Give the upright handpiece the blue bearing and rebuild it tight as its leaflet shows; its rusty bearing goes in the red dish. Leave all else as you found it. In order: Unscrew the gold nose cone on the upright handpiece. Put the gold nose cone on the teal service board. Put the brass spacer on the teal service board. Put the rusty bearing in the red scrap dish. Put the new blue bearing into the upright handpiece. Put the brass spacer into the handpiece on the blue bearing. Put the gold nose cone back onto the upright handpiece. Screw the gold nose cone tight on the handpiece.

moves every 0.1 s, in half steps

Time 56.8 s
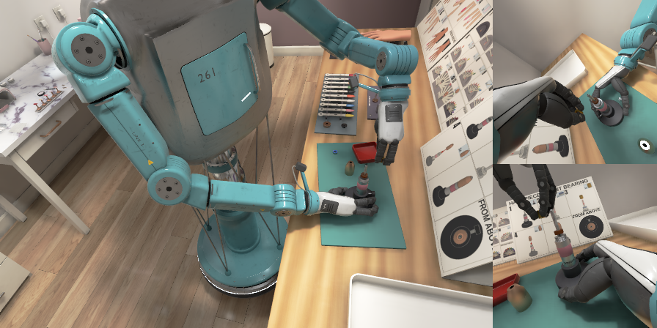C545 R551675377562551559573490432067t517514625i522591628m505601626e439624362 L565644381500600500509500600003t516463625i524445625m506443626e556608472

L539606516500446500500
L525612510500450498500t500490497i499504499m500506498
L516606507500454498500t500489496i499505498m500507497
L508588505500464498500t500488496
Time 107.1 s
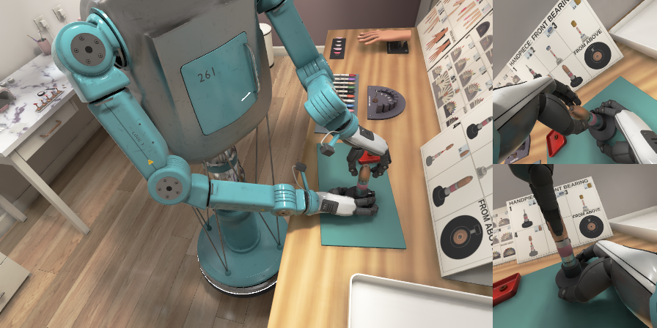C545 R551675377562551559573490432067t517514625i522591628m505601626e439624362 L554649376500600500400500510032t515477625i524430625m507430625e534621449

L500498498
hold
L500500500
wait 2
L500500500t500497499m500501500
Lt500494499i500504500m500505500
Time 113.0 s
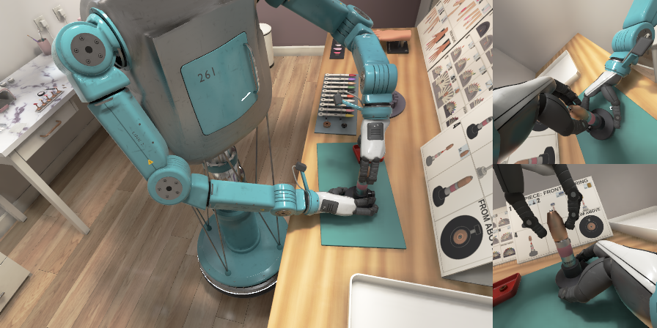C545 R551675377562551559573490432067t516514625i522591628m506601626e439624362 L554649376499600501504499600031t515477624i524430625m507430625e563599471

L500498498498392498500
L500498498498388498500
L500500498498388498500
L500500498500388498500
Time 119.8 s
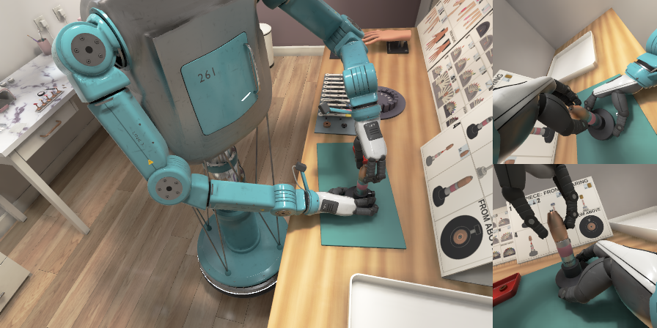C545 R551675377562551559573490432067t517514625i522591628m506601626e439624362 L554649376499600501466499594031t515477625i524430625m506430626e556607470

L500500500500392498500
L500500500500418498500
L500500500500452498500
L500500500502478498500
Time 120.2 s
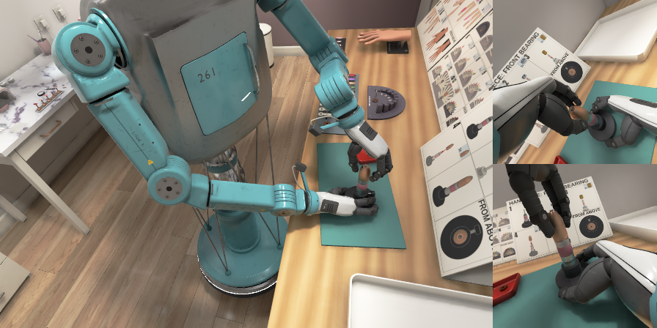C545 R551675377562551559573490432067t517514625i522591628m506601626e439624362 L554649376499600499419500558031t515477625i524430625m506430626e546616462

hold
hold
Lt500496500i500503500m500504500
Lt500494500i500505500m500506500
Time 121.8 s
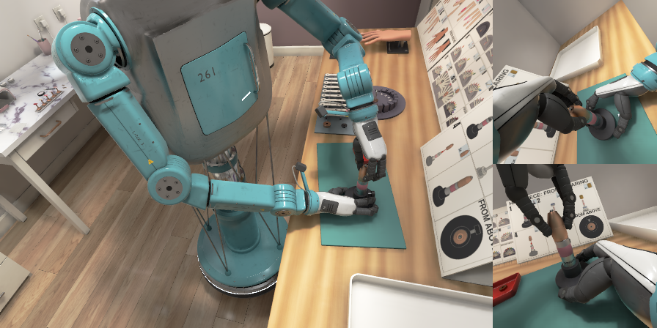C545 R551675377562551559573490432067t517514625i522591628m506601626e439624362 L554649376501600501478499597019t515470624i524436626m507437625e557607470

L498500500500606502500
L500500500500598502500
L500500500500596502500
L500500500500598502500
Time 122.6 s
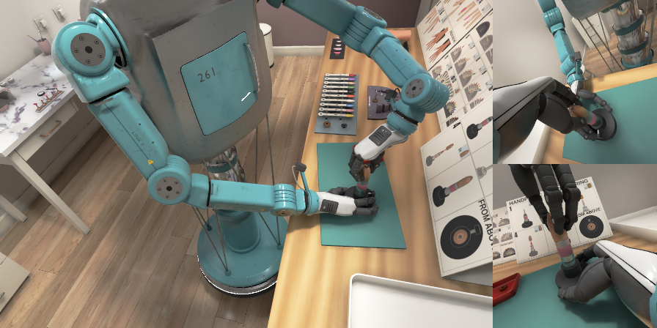C545 R551675377562551559573490432067t517514625i522591628m506601626e439624362 L554649376500600500594500535019t515471624i524436625m507437625e565593451

L500500500500534500500
L500500500500514500500
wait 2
Lt500490497i499505498m500505498
Lt500497499i500502499m500502499
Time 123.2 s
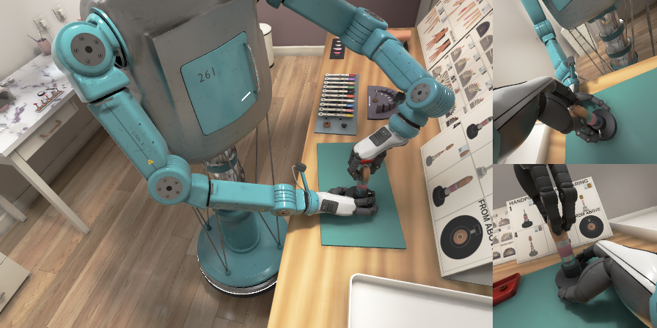C545 R551675377562551559573490432067t517514625i522591628m506601626e439624362 L554649376500600500597500525019t515471624i524436625m507437625e564592446

Lt500501500i500499500m500499500
Lt500501500i500498500m500498500
Lt500501500i500498500m500498500
Lt500502500i500497500m500497500
Lt500504500i500495500m500495500
Li500496500
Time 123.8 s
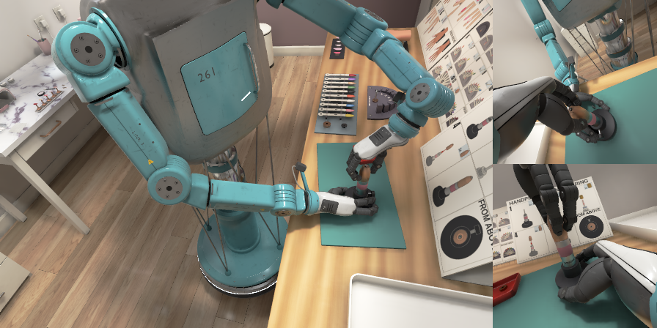C545 R551675377562551559573490432067t517514625i522591628m506601626e439624362 L554649376500600500597500525028t515475624i524431625m507432625e564592446

Lt500502500
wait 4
L498500500t500494500i500505500m500506500
hold
Li500505500m500506500
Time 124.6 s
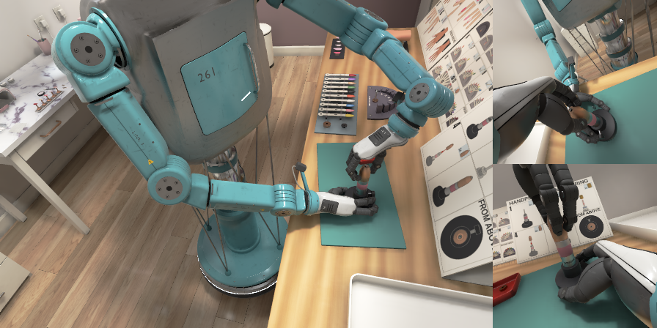C545 R551675377562551559573490432067t517514625i522591628m506601626e439624362 L554649376500600500597500525024t515473624i524433625m507434626e564592446

L500500500500502500500t500501500i500505500m500506500
Li500505500m500501500
Li500505500
Lt500498500i500501500m500502499
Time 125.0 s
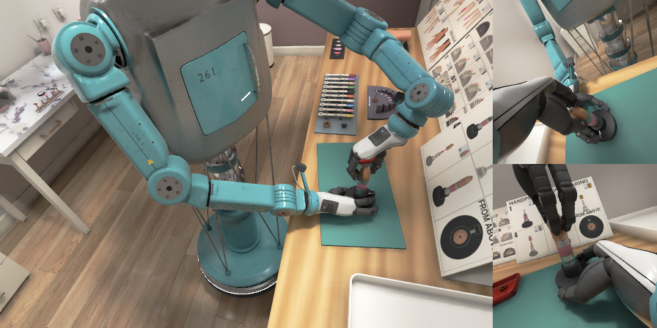C545 R551675377562551559573490432067t517514625i522591628m506601626e439624362 L554649376500600500597500524022t515475625i524438626m507436626e564592446

L500500500500504500500t501489498i499503499m499507498
Rt503529494 L500502500500522500500t502481495i498507497m499510496
L500502500500542500500t502481494i498508497m499510496
L500500500500552500500t501481494i499509497m500510496
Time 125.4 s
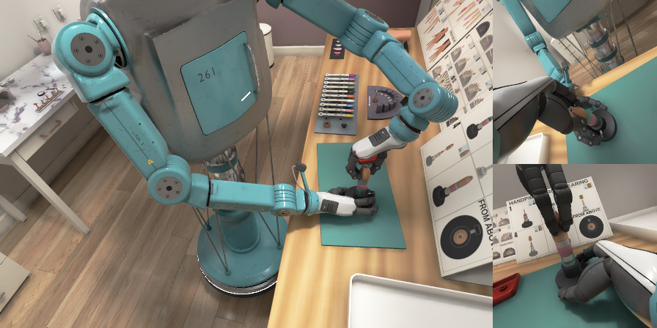C545 R551675377562551559573490432067t517514625i522591628m506601626e439624362 L554649376500600500600500503018t516472624i524439625m506438625e563591441

L500500500502554500500
L500500500502544500500t500479494i498510497m500511496
L500500500500534498500t500477492i498511496m499512495
L500500500500528498500
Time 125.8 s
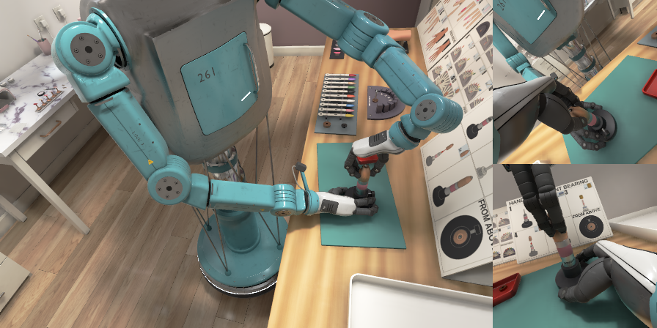C545 R551675377562551559573490432067t517514625i522591628m506601626e439624362 L554649376500600500596500473017t516472624i524439625m506439625e560589432

L500500500500528500500t500475491i498512496m499512494
L500500500500528500500
L500500500500526500500t499475491m500512495
L500500500500520500500
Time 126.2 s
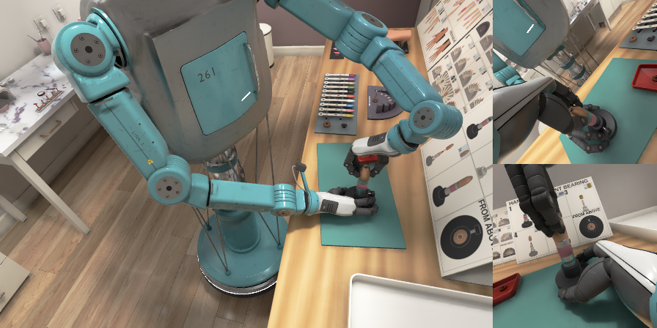C545 R551675377562551559573490432067t517514625i522591628m506601626e439624362 L554649376500600500589500455017t518471624i524439625m505439625e557587427

L500500500500514500500
L500500500502512498500t496476491
L500500500500510498500
L500500500500510500500
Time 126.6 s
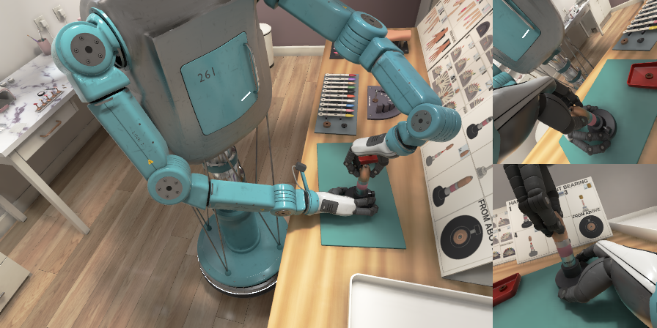C545 R551675377562551559573490432067t517514625i522591628m506601626e439624362 L554649376500600500586500448017t518471624i524439625m505439625e556587425

L500500500500510500500
L500500500500510500500
L500500500500510500500t495476492
L500500500500510500500
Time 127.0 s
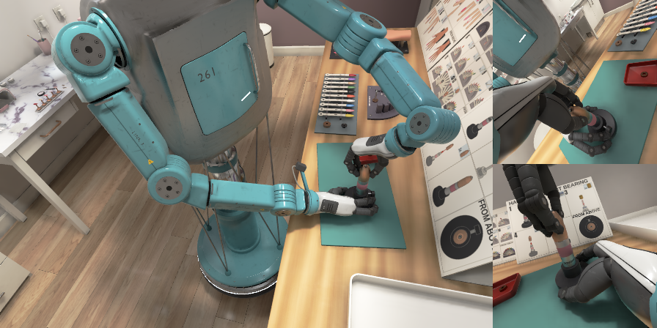C545 R551675377562551559573490432067t517514625i522591628m506601626e439624362 L554649376500600500582500443017t518471624i524439625m505440625e555586424

L498500500500510500500t494476491
L500502500500510500500
L500502498500512500500
L500500500500512500500t493475491m501511495
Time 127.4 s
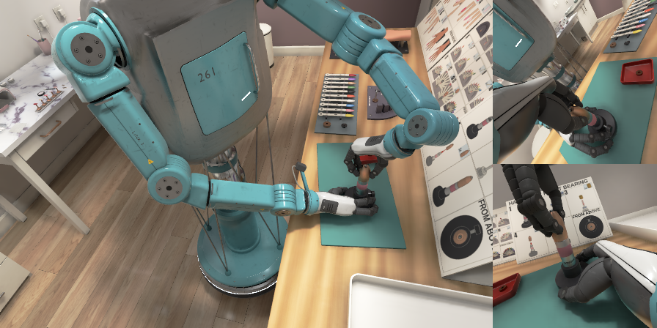C545 R551675377562551559573490432067t517514625i522591628m506601626e439624362 L554649376500600500577500437017t518472624i524439625m505440625e554586423

L500500500500510500500
L500500500500510498500
L500502500500510498500
L500502500500510500500
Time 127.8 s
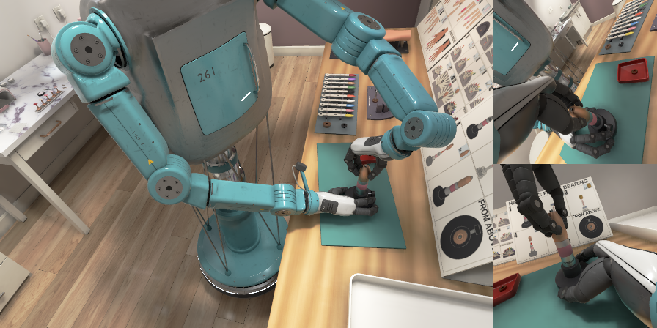C545 R551675377562551559573490432067t517514625i522591628m506601626e439624362 L553649376500600500573500432017t514472624i524439625m506440625e554585422

L502500500500512500500
L502500500500520500500e497490488
L500502500502524500500
L500502500500520500500e497488490
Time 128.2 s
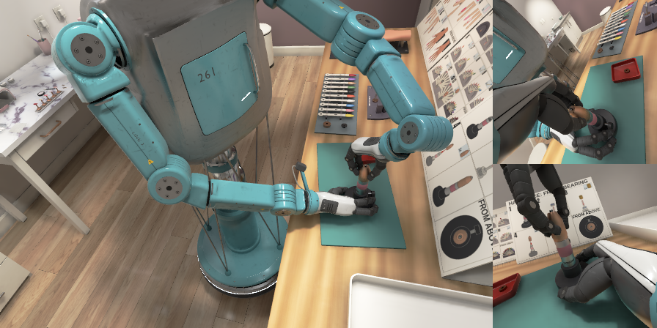C545 R551675377563551559572490432067t517514625i522591628m506601626e439624363 L553649376500600500563500423017t514472624i524438625m506440625e553584419

R500500500500500500500 L500500500500500500500m500510496
hold
Lt503477492i497513495
hold
Lt505477492
Lt505478493m499508496
Lt502489497i499506498m500504498
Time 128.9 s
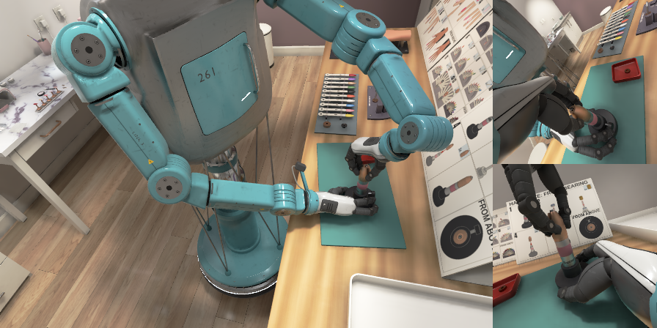C545 R551675377563551558572489432067t518514625i522591628m506601626e439624363 L553649376500600500565501424016t509471624i524438625m507440625e553583419

Lt499500500i501500500m501500500
Rt501529493i496491500 Lt500501500i500499500m500499500
Lt500501500i500498500m500498500
Lt500501500i499498500m500498500
Lt500503500i500497500m500497500
L500500500500492500500t503506500i500494500m500491500
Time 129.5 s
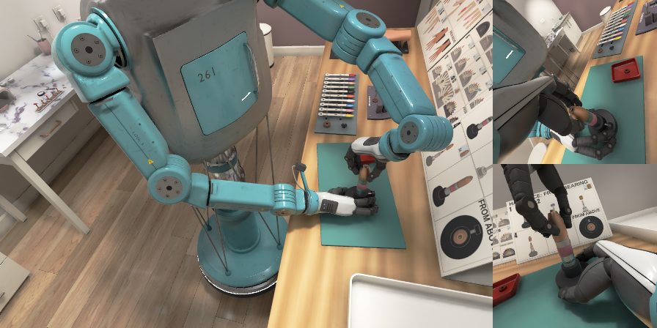C545 R551675377563551559572489432067t517514624i522591627m506601626e439624363 L553649376500600500565500424024t509474624i524435625m507436625e553583419

L500500500500478500500t505505500m499490499
L500500500500462500500t505501500m499494500
L500500500500454500500m500499500
L500500500500458500500t502499500
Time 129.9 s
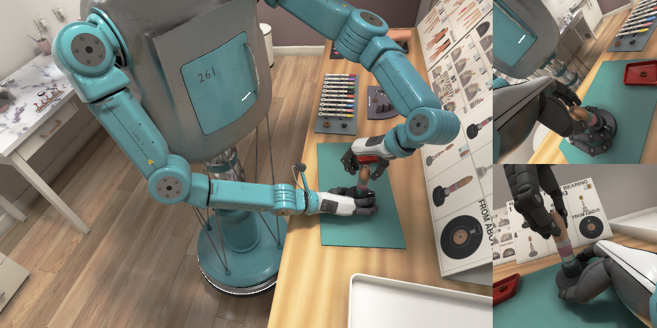C545 R551675377563551559572489432067t517514624i522591627m506601626e439624363 L554649376500600500584500445032t514477624i524430625m506429625e555584423

L500500500500468502500e517502521
L500500500500482502500m500501500
hold
hold
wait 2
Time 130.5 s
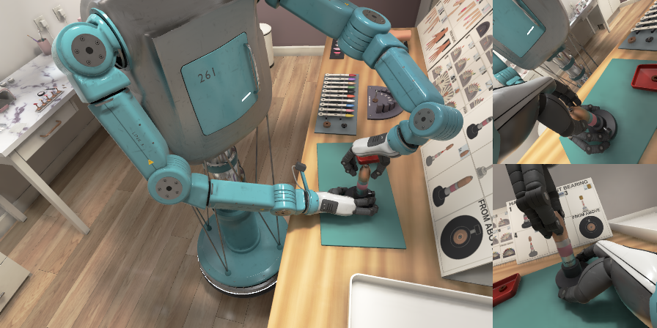C545 R551675377563551559572489432067t517514624i522591627m506601626e439624363 L554649376499600500589501455031t515477624i524430625m507430625e558585426

Lt500498500i500504500m500503500
Lt500496500i500505500m500505500
L498500500i500505500
L498500500500502500500t500497500i500506500m500505500
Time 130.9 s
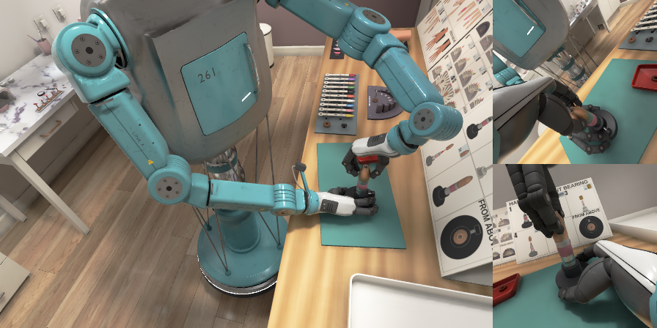C545 R551675377563551559572489432067t517514624i522591627m506601626e439624363 L553649376499600500589501455024t515475624i524435626m507435625e558585426

Lt500502500i500506500m500505500
Li500506500m500505500
Lt500501500i500501500m500505500
L500502500500502498500t501496499i499503499m500502499
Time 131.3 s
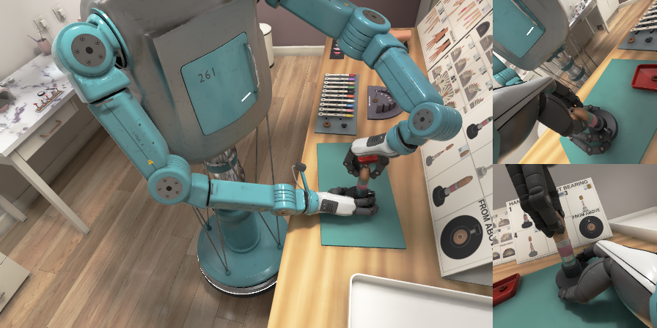C545 R551675377563551559572489432067t517514624i522591627m506601626e439624363 L553649376499600500589501454022t515476624i524439626m507439626e558585426

L502502500500510498500t501486497i498507497m499505497
L502500500500516500500t502477494i498512496m499509495
L500500500500520500500t502476493i498513495m499511495
L500500500498524500500
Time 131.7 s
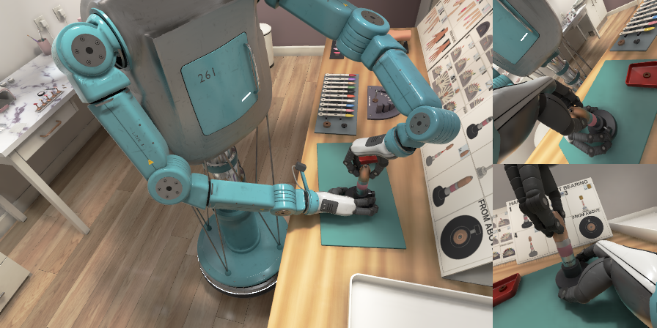C545 R551675377563551559572489432067t517514624i522591627m506601626e439624363 L553649376500600500582500443018t516473624i524440625m506441624e557584424

L500500500500526500500t501477492i497513495
L500500500500524500500
L500500500500524500500t498477493
L500500500500524500500
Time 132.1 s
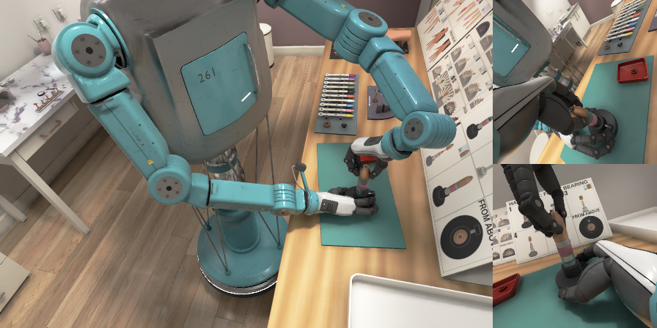C545 R551675377563551559572489432067t517514624i522591627m506601626e439624363 L553649376499600500571500430017t519473624i524439625m505441624e554584421

L500500500500524500500
L500500500500524500500
L502500500500518500500t495477492i498515495m500508496
L502500500500512500500
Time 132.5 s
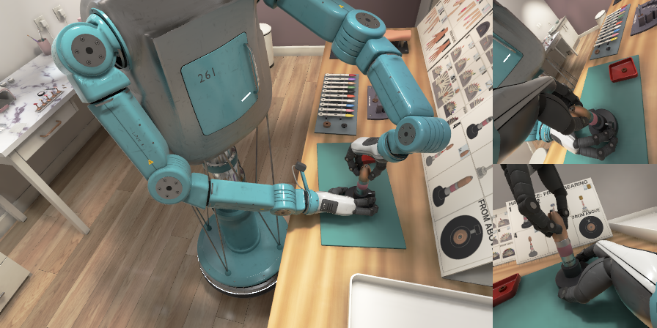C545 R551675377563551558572489432067t517514624i522591627m505601626e439624363 L553649376499600500560500420017t519473624i524439626m505442624e553583419

L502500500500510498500
L500502500500510498500
L500502500500510500500t494477492m500507497
L502500502500508500500
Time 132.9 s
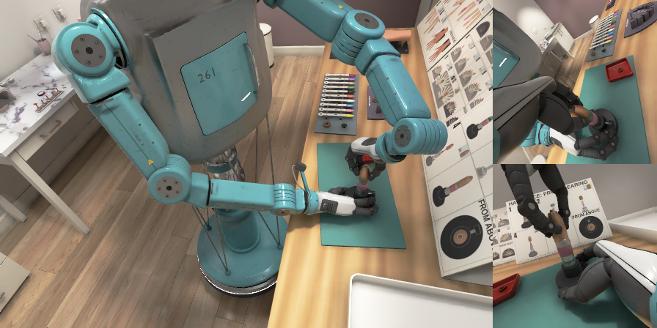C545 R551675377563551558572489431067t517514624i522591627m505601626e439624363 L553649376499600500555500417017t519473624i524439626m505442624e552583418

hold
R500500500500500500500 L500500500500498500500t493477492
hold
hold
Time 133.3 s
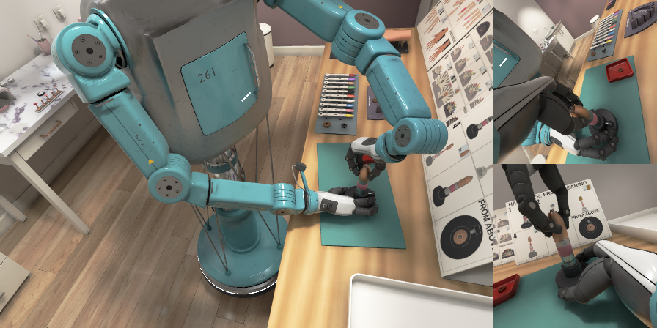C545 R551675377564551558572489431067t517514624i522591627m505601626e438625364 L553649376499600500556500417017t518472624i524439626m505442624e552583418

Lt492478492m501507497
hold
Rt500518498i497494501m502486501 Lt495486496i498510497m500504498
Rt500503500i500499500m500498500 Lt500498500i500502500m499501500
Rt500499500i500501500m500501500 Lt506502501i500499500m499499500
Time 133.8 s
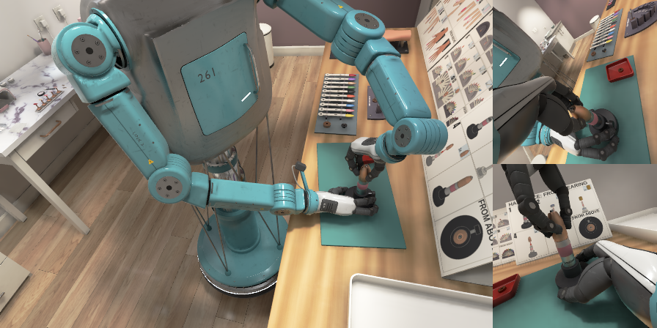C545 R552675377564551558572489431069t517512625i523591628m505602626e438625364 L553649376499600500556500417018t513473624i525438626m505443624e552583418

Rt500499500i500502500m500501500 L502500500500502500500t505502500i500498500m500498500
Rt500499500i499503500m501502500 Lt504502500m500497500
Rt500498500i499503500m501502500 Lt502502500i500498500m500497500
Rt500491499i499508498m500503500 L500490500t501507500i500491499m500489500
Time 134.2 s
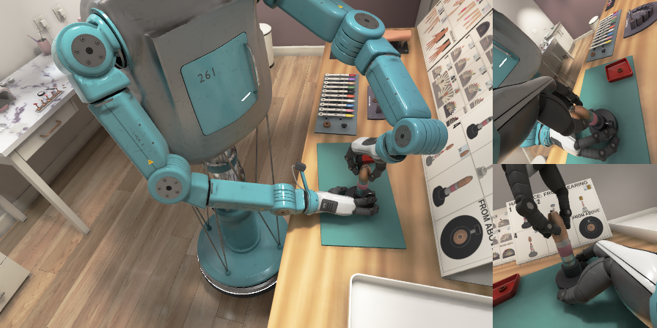C545 R551675377563551558572489432074t517510625i523594628m505605625e438625363 L553649376499600500555500417024t517476624i525435626m505439624e552583418

Rt499482500i498512497 L500466500t499509500i499488499m501484500e518476507
R498496496t499478498i498513496m499501500 L498440502t498506500i499491499m501487501e533454512
R491482487t498483498i498513496 L495424510t498501500m501494501e541438519
R487470479i500506498 L486420525i500499500e548430531
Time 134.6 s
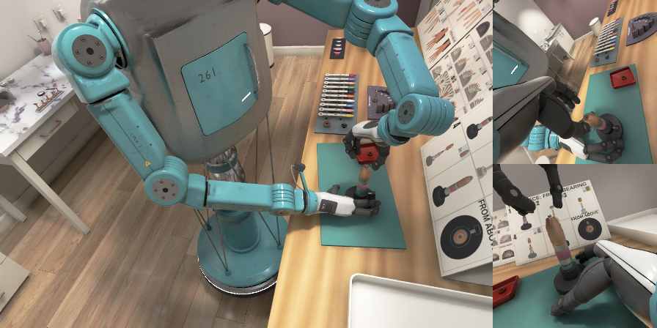C545 R550672375563551558572489431096t516488623i521608623m505606626e437625363 L553636377500600500555500417042t516482624i524425625m506425625e558574421

R482464475t499497499i500499500 L473432548e551432547
R478458471 L468450560e545450553
R470448464t500501501 L473466552e533472548
R461442460 L482480533
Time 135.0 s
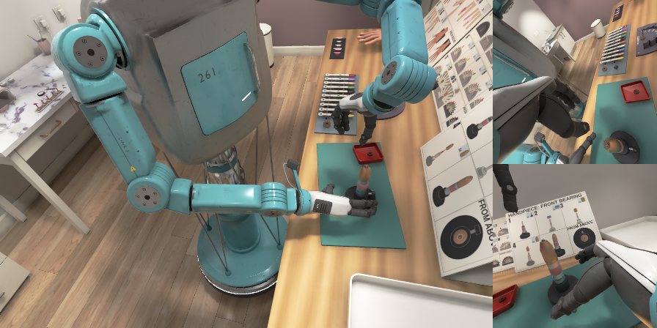C545 R545663368563551558572489431096t515487623i521606624m505606626e428626359 L547626388500600499555499417041t515481624i524425625m506425625e568563431

R459440460 L491490515
R466444464
R474460474
R485476485
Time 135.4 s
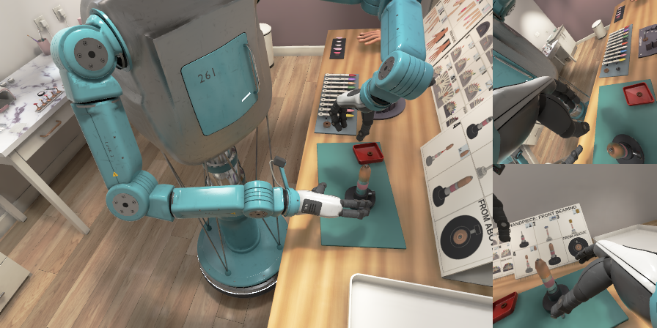C545 R538652361563551558572489431096t515488623i521606624m505606626e418625354 L546625389499600500555500417041t515481624i524425625m506425625e569563433

R494488494
hold
hold
R500502500
hold
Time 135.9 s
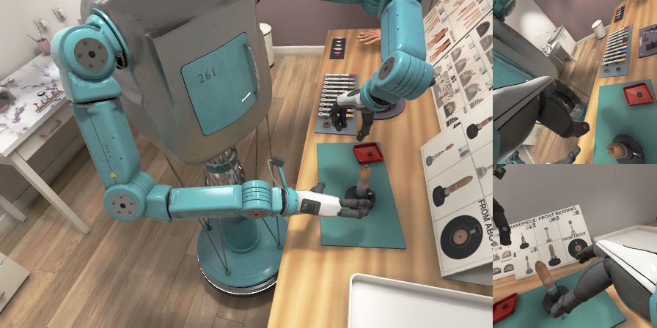C545 R537652361563551558572489431096t515488623i521606624m505606626e417625354 L546625389499600500555500417041t515481624i524425625m506425625e569563433

hold
hold
hold
hold
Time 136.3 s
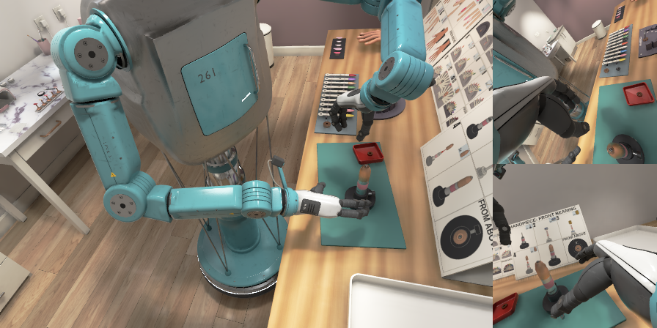C545 R537652361563551558572489431096t515488623i521606624m505606626e417625354 L546625389499600500555500417041t515481624i524425625m506425625e569563433

hold
hold
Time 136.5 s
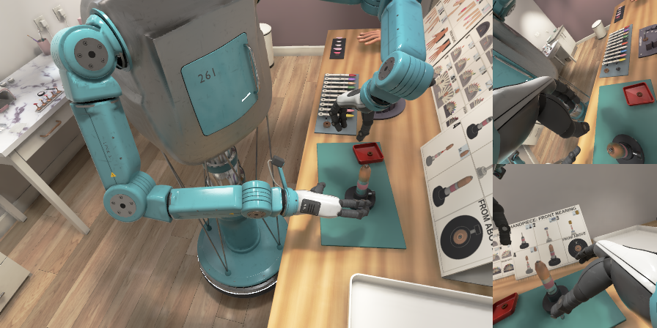C545 R537652361563551558572489431096t515488623i521606624m505606626e417625354 L546625389499600500555500417041t515481624i524425625m506425625e569563433

hold
hold
hold
hold
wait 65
done
